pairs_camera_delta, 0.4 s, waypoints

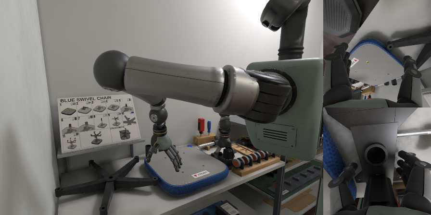R 410 339 1157, 1 99 17, 91 -8 41, 97, tips 0 -58 145, 23 57 147, 0 57 147, -23 57 147. L 7 250 792, 9 94 32, -92 -5 39, 126, tips 0 76 145, 23 -74 147, 0 -74 147, -23 -74 147. Base. Camera 568, -2 -99 -17

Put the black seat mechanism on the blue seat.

R: position x=+1 y=+1 z=+0 grip=-9 thumb thumb_x=+0 thumb_y=+5 thumb_z=+0 index index_x=+0 index_y=-4 index_z=+0 middle middle_x=+0 middle_y=-3 middle_z=+0 ring ring_x=+0 ring_y=-4 ring_z=+0 | L: position x=+0 y=+0 z=+0 | base forward=+0 left=+0 turn_left=+0.0
